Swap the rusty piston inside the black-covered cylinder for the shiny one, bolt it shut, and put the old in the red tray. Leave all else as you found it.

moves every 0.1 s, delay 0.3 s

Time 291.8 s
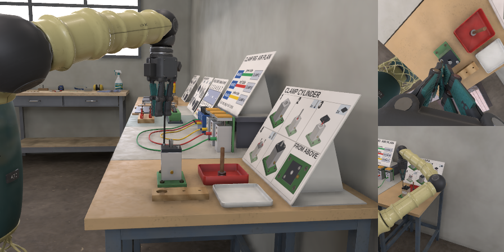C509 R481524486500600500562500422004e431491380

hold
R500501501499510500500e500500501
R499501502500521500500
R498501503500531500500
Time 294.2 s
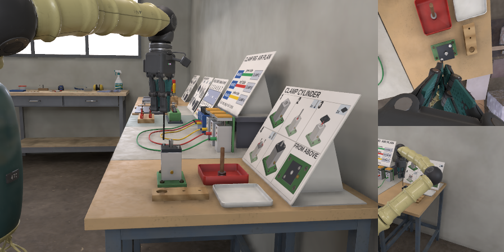C509 R480520489500600500456500410004e424477384

R504497495500497500500e502504498
R508494489500494500500e501507494
R515497479500491500500e500510489
R521503470500487500500e500515484
R525515465500484500500e502521480
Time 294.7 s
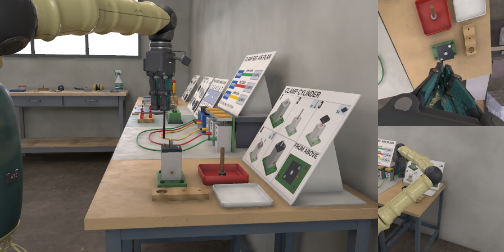C509 R482519487500600500460500408004e425479383

R526527463500484500500e503526478
R526532463500484500500e502527478
R525533464500484500500e501526480
R523532466500484500500e501525482
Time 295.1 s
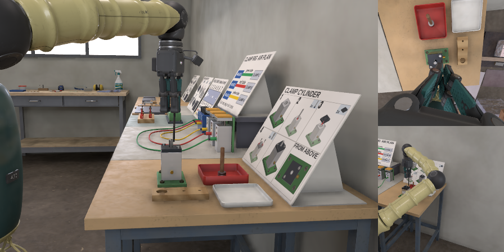C509 R491523474500600500478500402004e425487374

R522529469500486499500e501524484
R517522477499490499500
R510514485499493500500
R504506494
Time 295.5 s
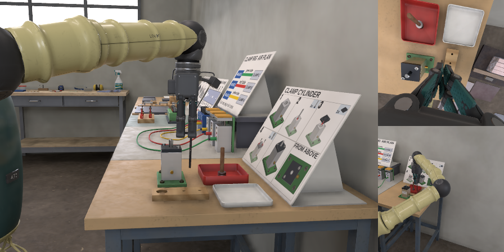C509 R503539457500600501504501400004e426499366

hold
hold
hold
hold
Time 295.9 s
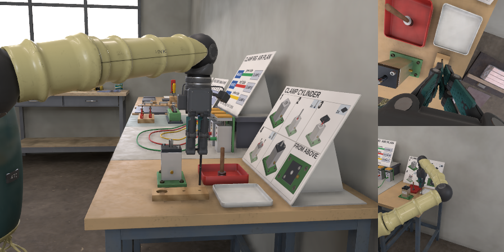C509 R505543453500600500511500401004e426501365

hold
R500502500
R500504500
R499507499
R499508499
R500508500
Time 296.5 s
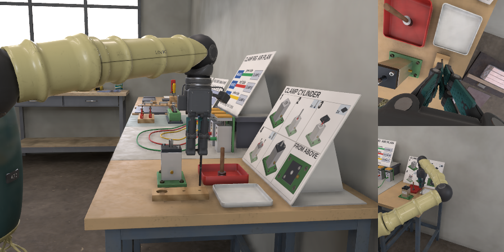C509 R505544453500600500511500401004e426501364

R500508501
R500507501
R499504500
hold
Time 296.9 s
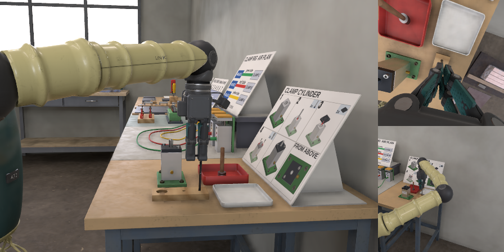C509 R505548453499600500511500401004e426503364

R500500500
hold
hold
R500500501500500500534
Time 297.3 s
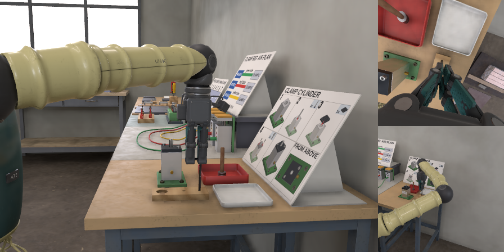C509 R505549452500600500511500401004e426503363

hold
hold
hold
R499499500
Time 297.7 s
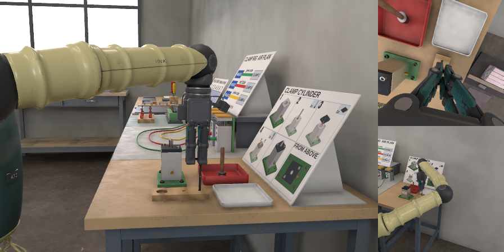C509 R505549453500600500511500401039e426503364

R499496500
R500493500
R500488500e500499501
R500486501
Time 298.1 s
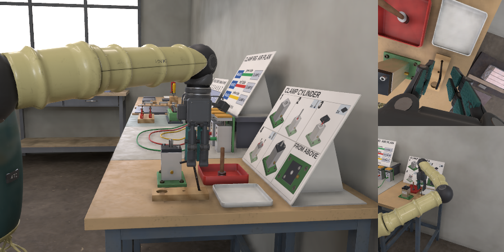C509 R505548452500600500511500401040e426503363

R500487501
R500490501
hold
R500499500
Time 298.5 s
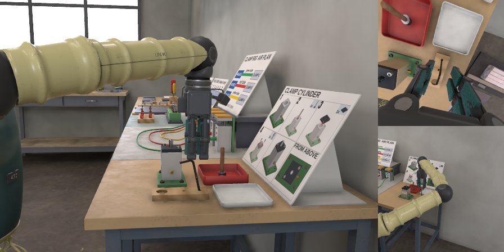C509 R505543453500600500511500401040e425501364

hold
hold
hold
R502501497502503502490
R504501494505507504500
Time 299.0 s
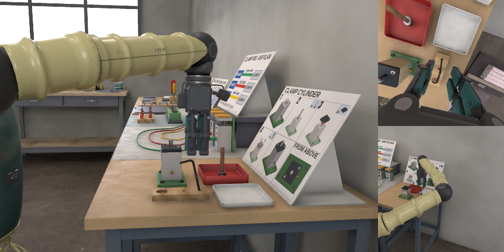C509 R505542453500600500511500401040e425501365

R506502488509514507500
R507502484513519510500e497518486
R509503482515523513500
R509505481516524514500
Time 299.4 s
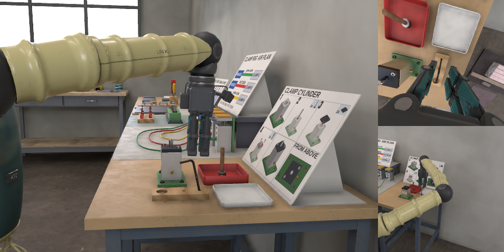C509 R507542450494600508499508400030e425503363

R507506483516524514500
R504507484516525514500
R502510488516525513500e485527475
R499514491517525513500
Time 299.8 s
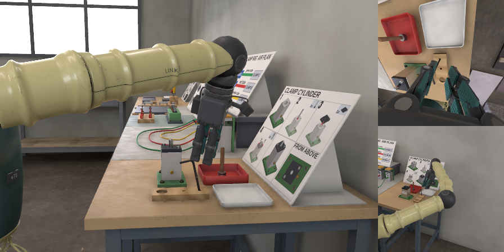C509 R510545441481590539457528414030e422512355

R496516494517525514500
R495516496516525514500
R494517500516524513500
R493517502516523513500
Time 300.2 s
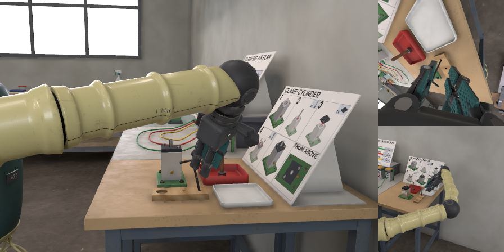C509 R510550437483576563427533441030e415523345

R493515505513520511500
R494514509511516509500
R495510510508511506500e488514490
R497507508505507503500e493511494
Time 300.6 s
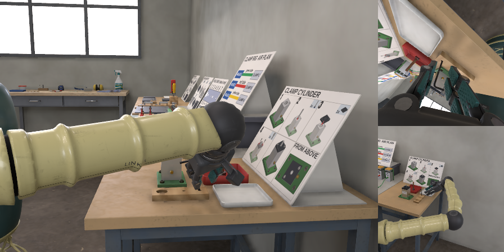C509 R507557438497556583406526479030e404531335

R498502504502503501500
hold
R499500502500500500500
hold
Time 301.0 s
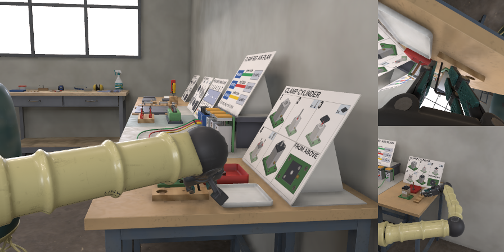C509 R506560440502550586403523489030e400536332

hold
hold
hold
hold
R500499501
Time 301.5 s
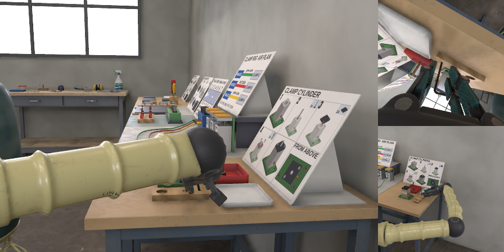C509 R506560441502550586403523489030e400536332

R500499502
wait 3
R500500502500500500492
R499500504
R499500507
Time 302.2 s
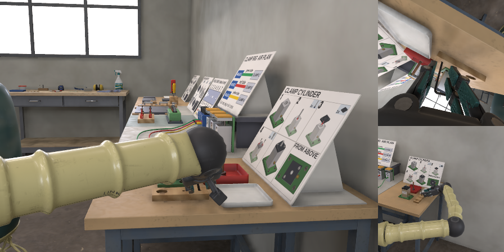C509 R506560441502550586403523489030e401536332

R499499509
R499499511
R499499510499499500500
R500499508
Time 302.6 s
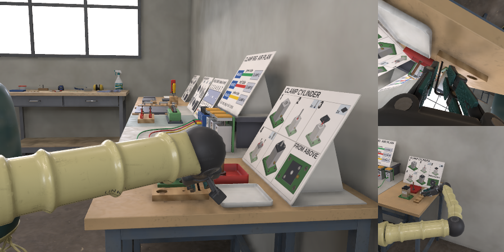C509 R506560444502550586403522489022e401535332

R500499505
R500499503
hold
R500500501500500500478
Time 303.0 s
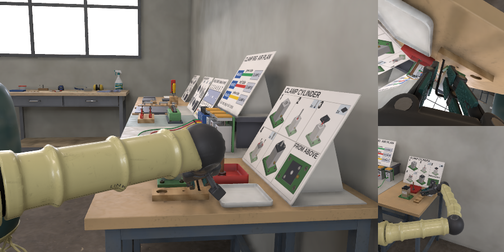C509 R506559447501551586403522488022e403534334

hold
hold
hold
hold
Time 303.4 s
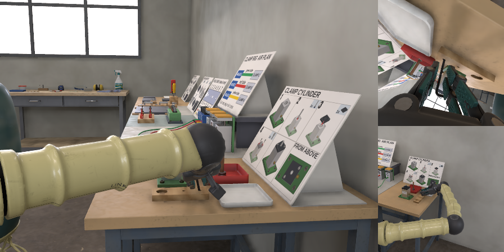C509 R506559447501551586403522488006e403534334

hold
R499496500
R498493500
R497488501499501499500
R495484503498503500500
R490481507495510500500
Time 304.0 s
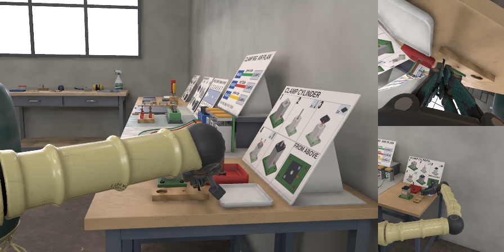C509 R506559447501551586403522488005e403534334

R486481511491516500500e481472493
R483483514488520500500e482470495
R484487516488522501500e486469499
R485488517488522502500e490462504
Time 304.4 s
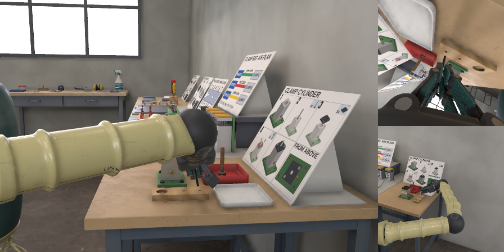C509 R502551450513557581402522500005e398526332

R484488518487522503500e494451512
R483487520487523504500e498444520
R483487520487524505500e501441527
R483486522487526507500e506436537
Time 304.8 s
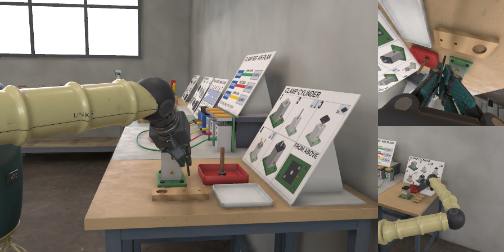C509 R496546456532569565405522524005e393509334

R482486524487528509500e510434547
R481485527486530511500e513433558
R481484530487531512500
R481488532489532515500
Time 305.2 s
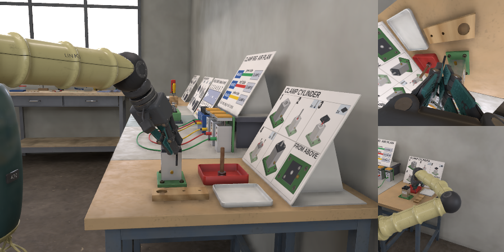C509 R488540466545583533421520557005e395483348

R481494534490533517500e519454576
R483501534493534518500e523468572
R484508535495534519500e524480565
R485512534498534520500e520485561
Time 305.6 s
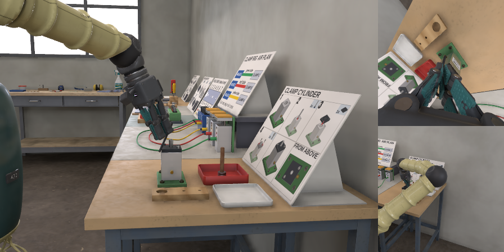C509 R480535478536593503446518582005e402458378

R486515534501533519500
R487518534503533519500
R489522532506533518500e525513523
R490526530509534517500e524519509
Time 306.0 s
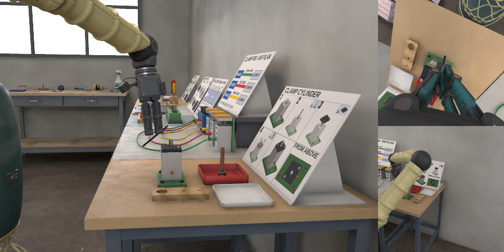C509 R474539492506599486489514598005e411451403

R490527529511534516500e521521498
R489527529513534515500e518522489
R490528527515533513500e514521481
R491527523515530510500e510520478
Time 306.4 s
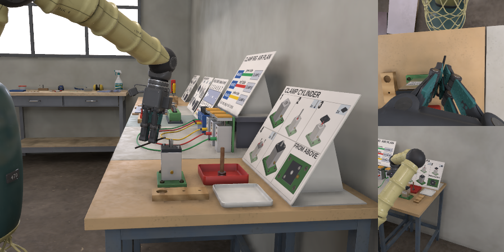C509 R469549506477597500536508593005e420458410

R493525518513525507500e508518479
R495522512509517505500e507515485
R497517506505509502500e506511491
R499511503e504507496
